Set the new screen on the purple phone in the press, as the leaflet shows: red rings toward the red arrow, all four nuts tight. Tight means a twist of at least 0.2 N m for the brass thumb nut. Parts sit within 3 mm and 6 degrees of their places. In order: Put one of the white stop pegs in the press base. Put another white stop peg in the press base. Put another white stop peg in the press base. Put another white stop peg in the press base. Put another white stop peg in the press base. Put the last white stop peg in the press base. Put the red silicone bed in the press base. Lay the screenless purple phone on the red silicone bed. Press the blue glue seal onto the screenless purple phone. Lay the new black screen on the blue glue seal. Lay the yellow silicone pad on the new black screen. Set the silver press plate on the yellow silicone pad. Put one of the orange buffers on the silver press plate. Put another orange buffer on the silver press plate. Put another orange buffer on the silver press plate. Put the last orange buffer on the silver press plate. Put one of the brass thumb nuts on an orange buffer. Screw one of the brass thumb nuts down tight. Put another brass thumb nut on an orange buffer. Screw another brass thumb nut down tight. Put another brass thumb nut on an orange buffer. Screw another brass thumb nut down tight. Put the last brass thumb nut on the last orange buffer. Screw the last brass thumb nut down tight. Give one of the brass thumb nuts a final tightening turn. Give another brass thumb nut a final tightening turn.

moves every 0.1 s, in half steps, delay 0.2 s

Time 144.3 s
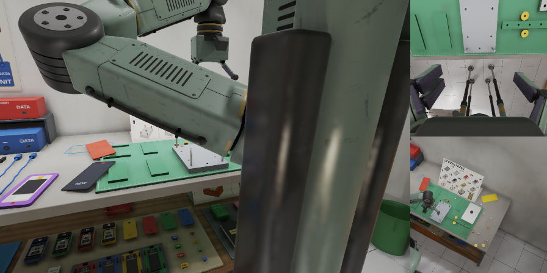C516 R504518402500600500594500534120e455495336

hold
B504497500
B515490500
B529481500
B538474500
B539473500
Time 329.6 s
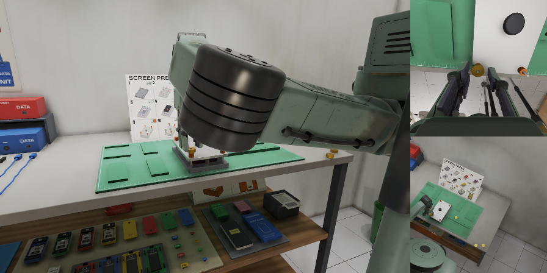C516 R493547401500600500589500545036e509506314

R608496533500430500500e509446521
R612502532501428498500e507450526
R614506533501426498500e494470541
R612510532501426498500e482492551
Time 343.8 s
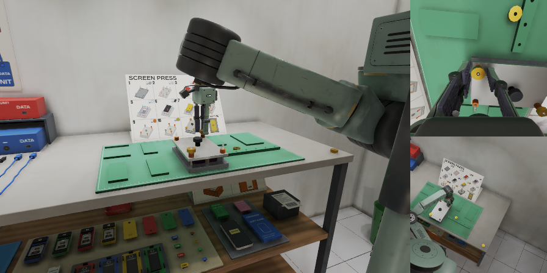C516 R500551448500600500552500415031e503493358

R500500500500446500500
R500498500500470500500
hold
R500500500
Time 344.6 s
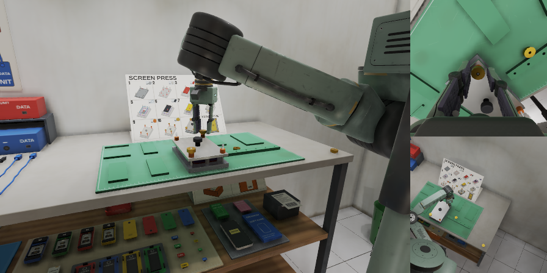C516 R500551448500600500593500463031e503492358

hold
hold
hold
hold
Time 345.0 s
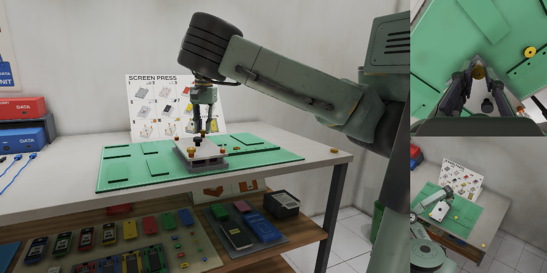C516 R500550448500600500593501463024e503492358

R500500500500542500500
R500500500500586500500
R500500500500608500500
R502500501500608500500e489532500
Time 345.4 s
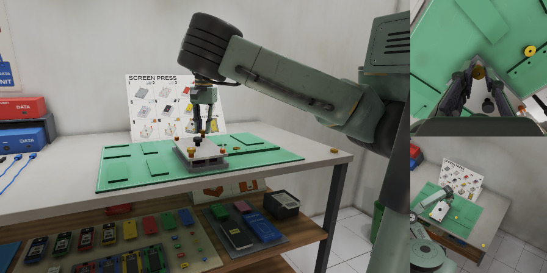C516 R500550448500600500589501454023e503492358

R502500501500610500500
R502500501500608500500
R502500501500612500500
R502500501500610500500
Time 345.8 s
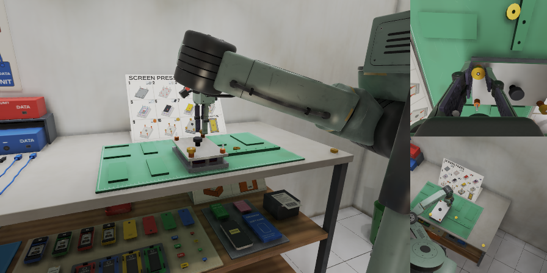C516 R500551448500600500531501405023e501498358

R502500501498610499500
R502500501498610499500
R502500501500608500500
R502500501500608500500
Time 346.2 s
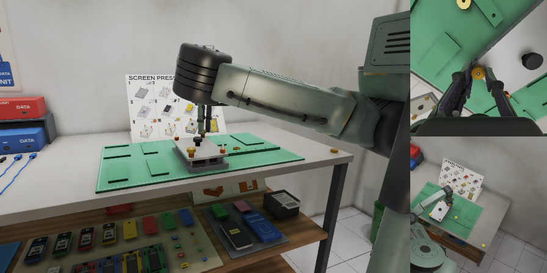C516 R500551448500600500453500412023e500503359

R503500499500610500500e501496498
R503500499500612500500
R503500499498612499500
R504500500498610499500e499506502
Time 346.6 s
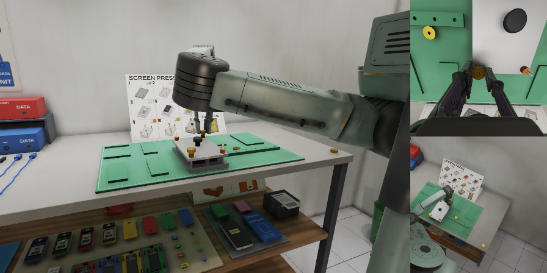C516 R500551448500600500405500470023e499505359

R503500499498608499500e503486497
R503500499498608499500
R503500499498610499500
R503500499498610499500
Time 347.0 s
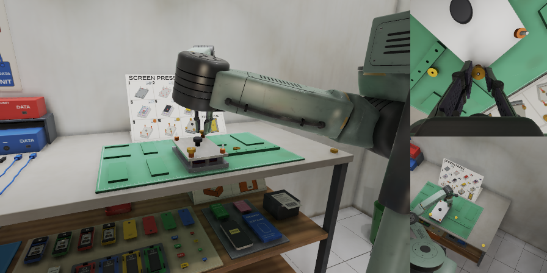C516 R499551449500600500412500547023e500505359

R503500499498608499500e503490499
R503500499498610499500e503484497
R503500499498610499500
R503500499498608499500
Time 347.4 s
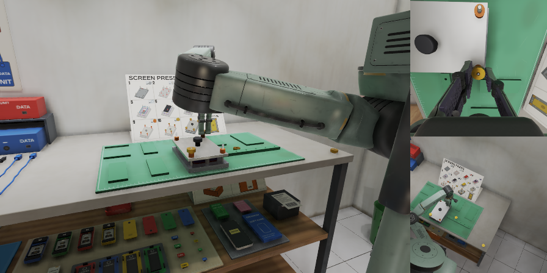C516 R500551449499600500471500596023e499506360

R503500499498610499500e501498498
R503500499498608499500e503486497
R501500498498610499500
R501500498498604499500
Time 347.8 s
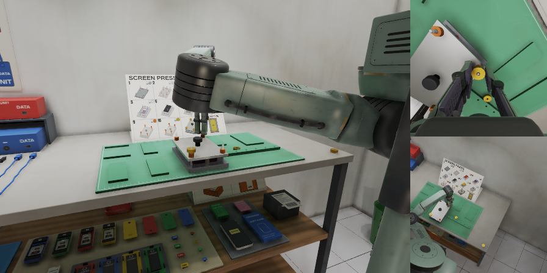C516 R500551449500600500548500588023e499506359

R501500498500582500500
R501500498500556500514
R501500498500528500508
hold
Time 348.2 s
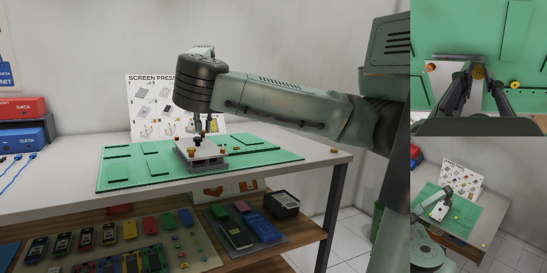C516 R500551449500600500594500535023e499507360

hold
R500500500500492500500
R500500500500458500500
R500500500500418500500
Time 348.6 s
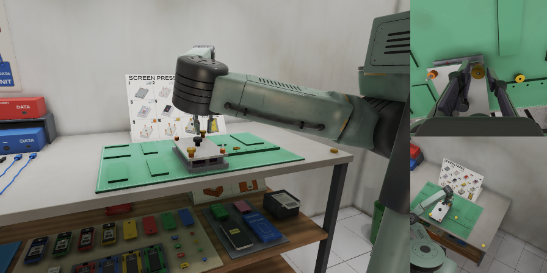C516 R500551448500600500597500523031e499507360

R500500500500398500500
R500500500500394500500
R500500500500394500500
R500500500500392500500
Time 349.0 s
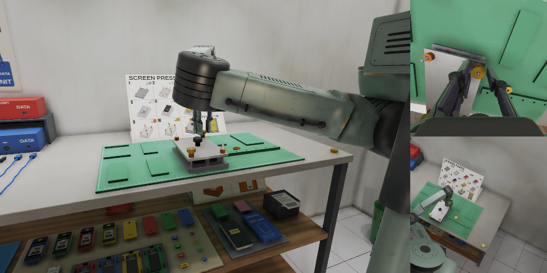C516 R500551448500600500575500566031e499505359

R500500500500394500500
R500500500500392500500
R500500500500394500500e508472497
R500500500500394500500
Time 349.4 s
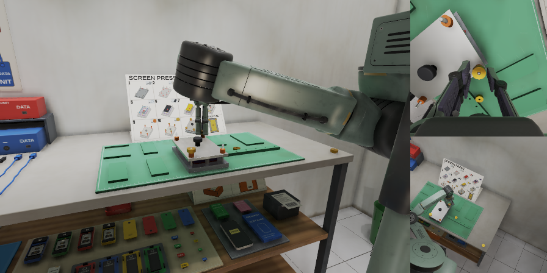C516 R500551448500600500508500600031e501501359

R500500500500394500500
R500500500500394500500
R500500500500394500500e503490497
R500498500500394500500e499502497
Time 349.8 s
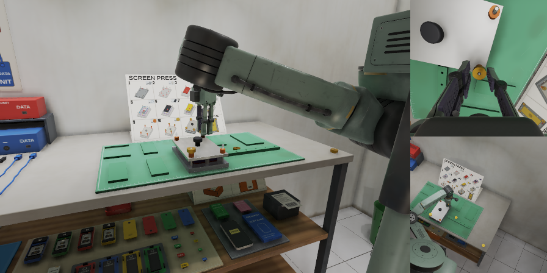C516 R500551448500600499436500577031e502495359

R500500500500392500500
R500500500500394500500e501498498
R500500500500396500500e499506497
R500500500500396500500
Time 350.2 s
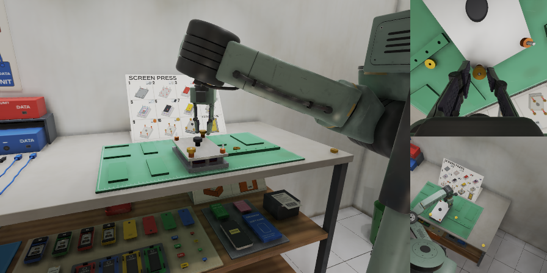C516 R500551448501600500400501510031e503493358

R500500500500392500500e498506499
R500500500500394500500e496508498
R500502500500394500500
R500500500499392502500e500500500
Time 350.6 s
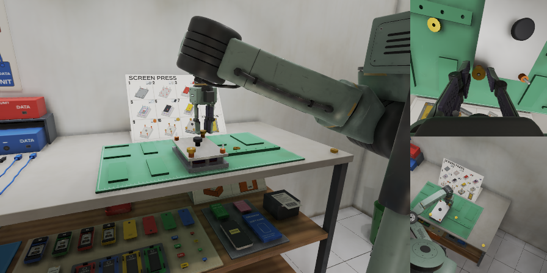C516 R500551448501600500421500438031e503494358

R500498500499392502500
R500500500500394500500e503492499
R500500500500394500500e498504499
R500500500500392500500e498506499
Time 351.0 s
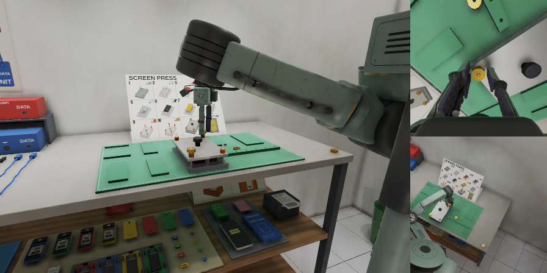C516 R500551448500600500487500401031e503494358

R499500502500392500500
R500500500500398500500
R500500500500420500500
R500500500500446500500
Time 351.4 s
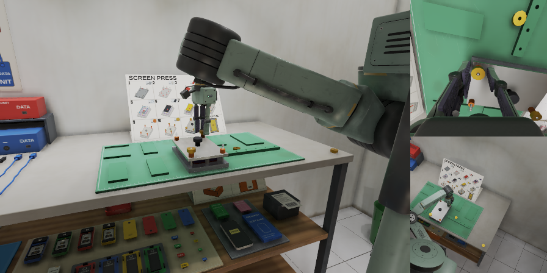C516 R500551448500600500560500420031e503493358

R500500500500472500500
R500500500500490500500
hold
R500500500500500500481
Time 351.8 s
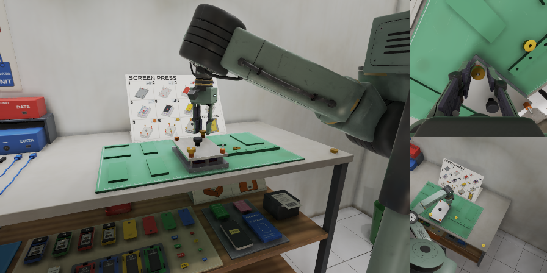C516 R500551448500600500588500452031e505489358

hold
hold
hold
hold
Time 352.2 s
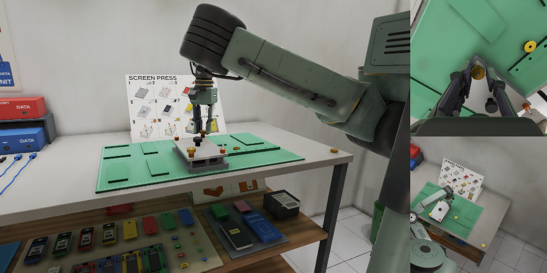C516 R500551448500600500588500453025e505489358

hold
hold
hold
R500500500500546500500
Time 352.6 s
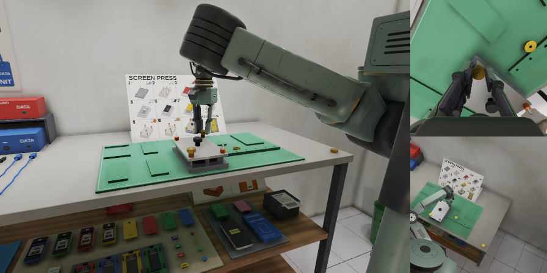C516 R500551448500600500588500453023e505489358

R500500500500592500500
R500500500500614500500e486536498
R500500500500616500500
R500500500500616500500
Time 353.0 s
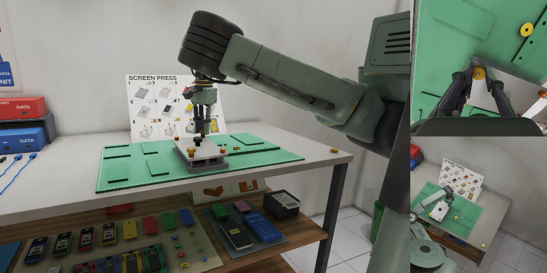C516 R500551448500600500562500422023e504491358

R502500501500614500500
R502500501500612500500
R502500501500614500500
R502500501500616500500
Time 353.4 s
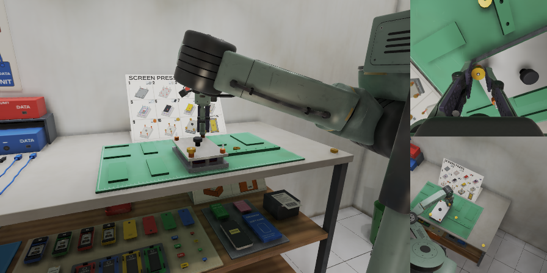C516 R500551448500600500484500401023e501498358

R502500501498614499500
R502500501498614499500
R502500501500616500500e494526509
R503500499500616500500
